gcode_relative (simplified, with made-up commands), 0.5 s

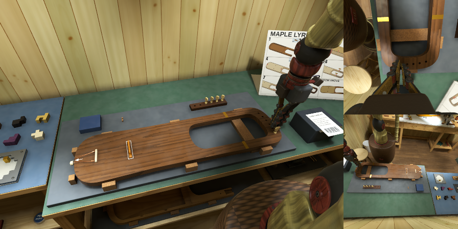R 412 -184 91, 0 1 -100, 100 7 0, 4. Camera -37 298 622, 72 -14 -68, -19 -98 0

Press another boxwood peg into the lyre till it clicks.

G91 G1 X-0.1 Y0.9 Z-10.1 A0.0 B0.0 C0.0 S0.0
